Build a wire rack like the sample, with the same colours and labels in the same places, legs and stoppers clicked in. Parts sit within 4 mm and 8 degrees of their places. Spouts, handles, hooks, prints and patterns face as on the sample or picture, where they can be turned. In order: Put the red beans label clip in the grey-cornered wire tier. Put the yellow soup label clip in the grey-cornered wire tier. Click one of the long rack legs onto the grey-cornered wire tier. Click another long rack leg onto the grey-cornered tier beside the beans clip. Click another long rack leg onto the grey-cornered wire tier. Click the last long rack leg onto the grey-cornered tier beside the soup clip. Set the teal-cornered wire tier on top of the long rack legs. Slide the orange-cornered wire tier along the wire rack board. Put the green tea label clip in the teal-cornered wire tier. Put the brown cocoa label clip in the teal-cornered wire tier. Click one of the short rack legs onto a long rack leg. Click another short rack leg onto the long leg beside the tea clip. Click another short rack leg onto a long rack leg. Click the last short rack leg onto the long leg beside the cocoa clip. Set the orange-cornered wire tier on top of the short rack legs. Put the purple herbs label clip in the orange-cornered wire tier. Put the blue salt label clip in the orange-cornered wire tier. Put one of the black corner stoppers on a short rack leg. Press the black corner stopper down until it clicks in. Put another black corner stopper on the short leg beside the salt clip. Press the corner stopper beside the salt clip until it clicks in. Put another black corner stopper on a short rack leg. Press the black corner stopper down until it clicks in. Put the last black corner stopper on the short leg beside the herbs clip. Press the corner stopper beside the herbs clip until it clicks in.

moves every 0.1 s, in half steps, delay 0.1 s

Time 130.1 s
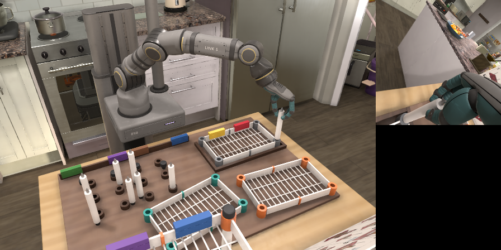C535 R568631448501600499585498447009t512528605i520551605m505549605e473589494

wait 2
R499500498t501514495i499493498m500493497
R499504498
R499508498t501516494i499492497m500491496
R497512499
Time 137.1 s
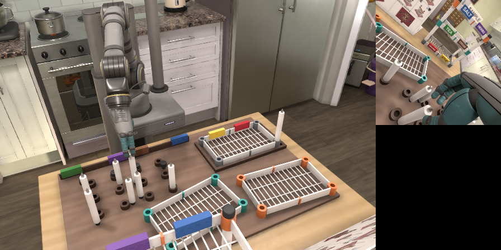C535 R457631409500600500515500401027t513519604i520558605m505559605e438570510

R499530498t500503500i500495500m500495500
R499518498t500503500i500495500m500495500
R499508498t500503500i500495500m500495500
R500504500t500503500i500495500m500495500
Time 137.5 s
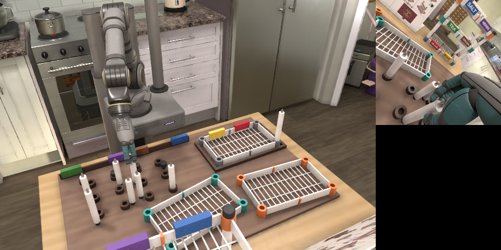C535 R457636408500600499516499401018t513522604i520552605m505553605e438570509

Rt500504500i500495500m500495500
Rt500504500i500495500m500495500
Rt500499500i500499500m500495500
Rt500504499i499498499m500499499
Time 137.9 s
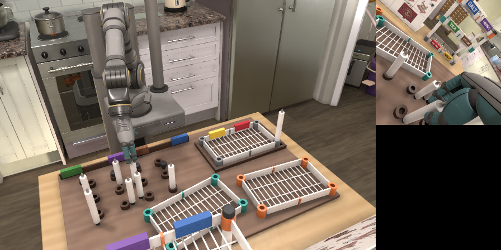C535 R457637409500600499516499401011t513524605i521548606m505548606e438570509

Rt501510497i498496498m500497498
Rt501515496i498494498m500496497
R499490498t501511497i499495498m500496498
R499470498i499494498
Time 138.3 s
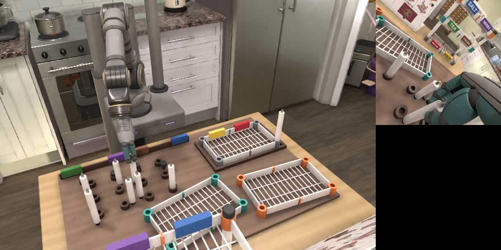C535 R457637409500600499516499401010t513525604i520548605m505547605e438570509

R506448501t501510497m500495498
R515432509t501511497
R538428523502498499500
R566434541502494499500i499493498
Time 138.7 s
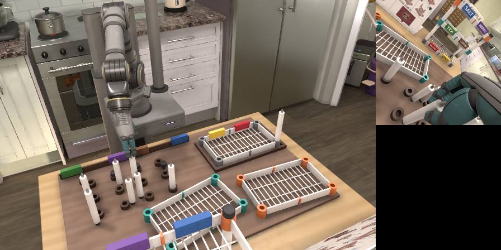C535 R458629409500600499516499401010t513525604i520548605m506548605e438569512

R593446557502488499500t501512497
R612456569500480500500m499494497
R618466574501472502500
R622474577501466502500t501513496
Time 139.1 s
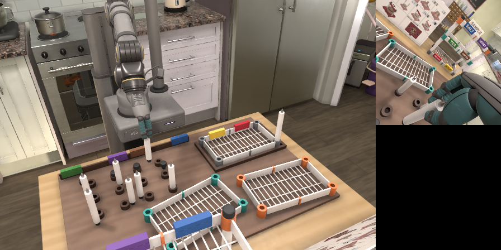C535 R472620418500600500522500403009t513525604i521547606m505548605e440568519

R622480577503462501500i498493497
R623484578502458499500t501514496i498492497
R623488578502454499500m500493497
R622492577502452499500
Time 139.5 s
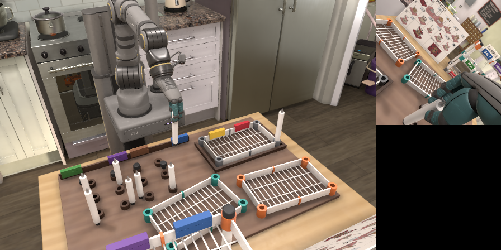C535 R492617431499600500542500409009t513526604i521547606m505547605e442567523

R622494577502450499500
R621498575502450499500
R622502577502450499500
R624506576502452499500
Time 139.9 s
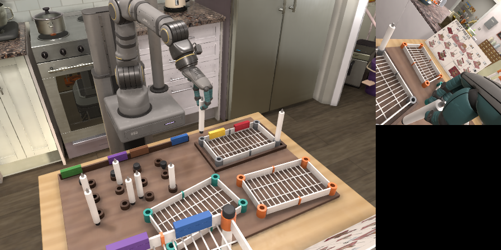C535 R512616444499600500566501425009t513525604i521547606m506547605e443567522

R625510577500454500500
R622512577500456500500e522510453
R622516577500460500500e528514447
R622520577502464499500
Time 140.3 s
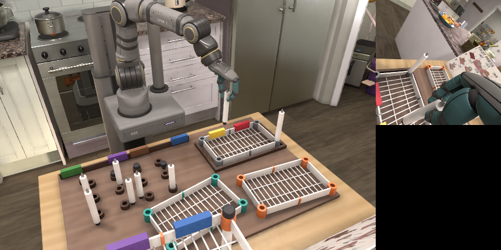C535 R529617456498600500581501441009t513525604i521547606m506547605e446568518

R618526574502472499500
R614534572502480499500
R593542562
R566546544
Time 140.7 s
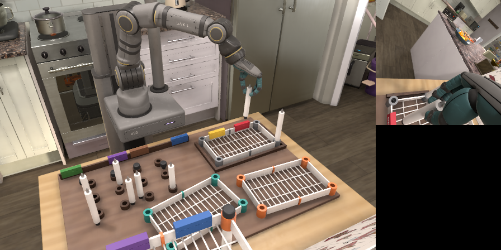C535 R551622470498600501590502457009t513525604i521547606m506547605e455573508

R537540524
R515524509
hold
hold
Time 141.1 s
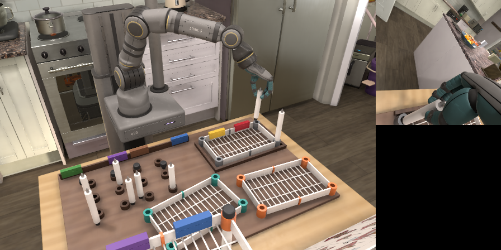C535 R557628474498600501591502458009t513525604i521547606m506547605e459574507

Rt502514495
hold
hold
hold
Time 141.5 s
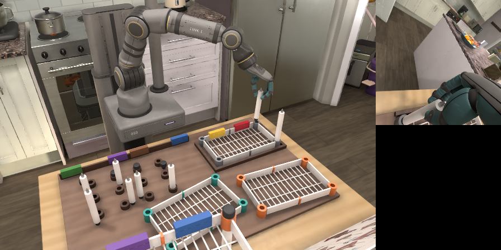C535 R557628474499600501591502458009t513526604i521547606m506547605e459574507

hold
R496498498
hold
hold
hold
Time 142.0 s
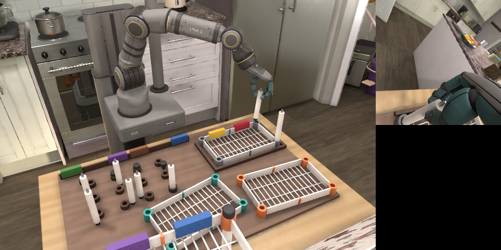C535 R557628474499600501591502458009t513526604i521547606m506547605e458574507

hold
R497500499498500497500
R497500499497500492500
R497500499496500490500
R498502501
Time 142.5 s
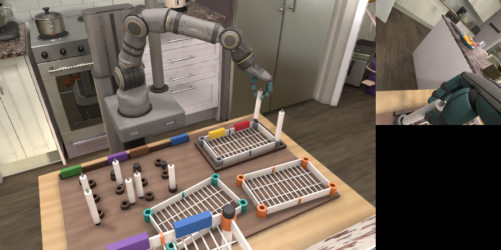C535 R557628474502600500591498458009t513526604i521547606m506547605e457573508

R500504500
R499506498
R499508498
R499508498
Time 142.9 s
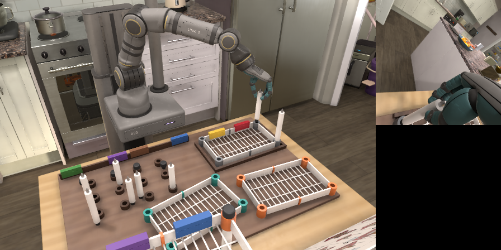C535 R557629474503600499591497458009t513526604i521547606m506547605e457573508

R499510498
R499512498
R497510499
hold
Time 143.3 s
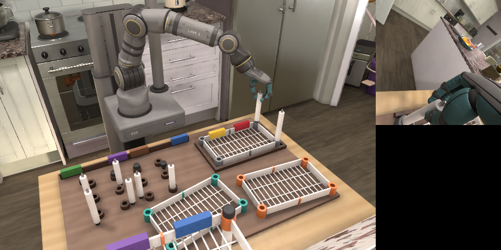C535 R557631474503600499591497458009t513526604i521547606m506547605e457573508

R499500498499500498500
R499500498
hold
hold
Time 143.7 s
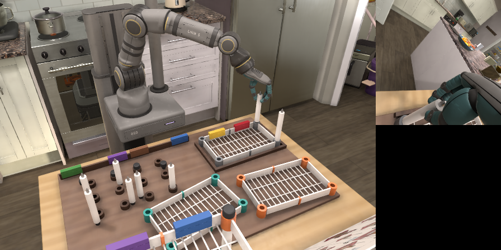C535 R557632474504600499591496458009t513526604i521547606m506547605e457573508

Rt503516495i497491497m499492496
R499502498t503520493i497490496m499490495
R497508499i497489495
R497512499
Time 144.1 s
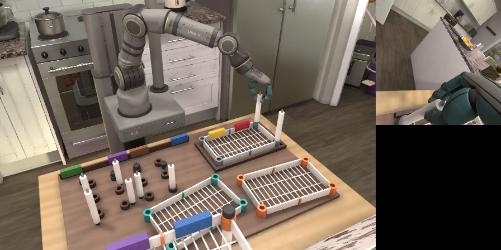C535 R557632474504600499591496458009t514526604i520548606m505547605e457573508

R497514499
R499514498
R499518498
R497522499
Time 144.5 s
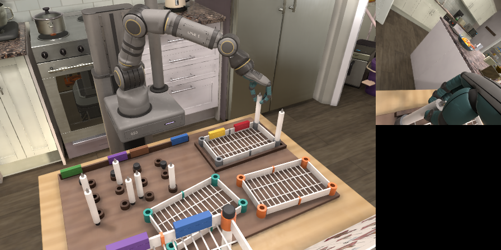C535 R557633474504600498591495458009t514526604i520547605m506547605e457573508

R497526499
R497530499
R497534499t501520493
R501500497501500502500
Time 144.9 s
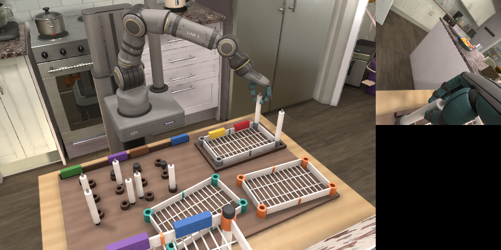C535 R557633474505600498591494458008t514526604i520547605m506547605e457573508

hold
hold
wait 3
R497502499501498502500t501513496i499493498m499494497
R497500499t500502500i500499500m500499500
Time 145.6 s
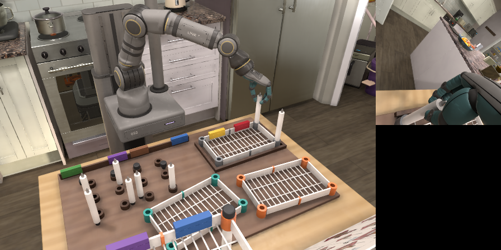C535 R557633474504600498591496458009t514526604i520548605m506547605e457573508

Rt500499500i500501500m500501500
R499498498t500498500i499501500m500502500
Rt500498500i499502500m500502500
R499494498t500498500i500502500m500503500
R499480498t500493500i500510500m500511500
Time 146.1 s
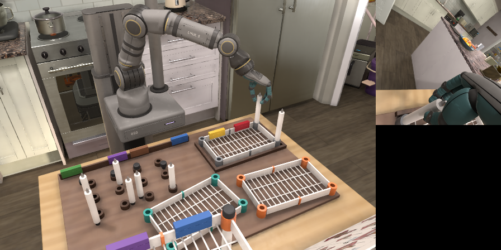C535 R557633474503600499591496459013t514524604i520550606m505549605e457573508

R496462498t499488500i500514499m500515500
R485442488t499491500
R468428473t499496500i500507500
R443428451502504499500
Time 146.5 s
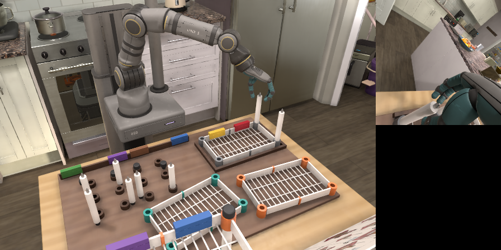C535 R556627473503600499591496459037t513514604i520563605m505563605e455572509

R418436431500508500500
R400452417500514500500
R393464409501518502500
R390474409501524502500
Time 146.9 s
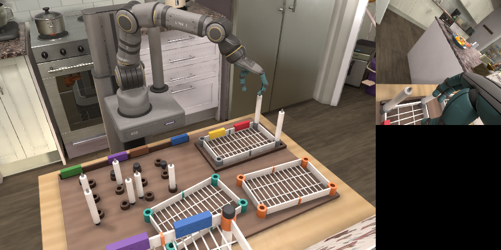C535 R544617463504600499589496455038t513514604i520565606m505565605e449570512

R389482407501530502500
R388488405501534502500
R388492405501536502500
R388496405501538502500
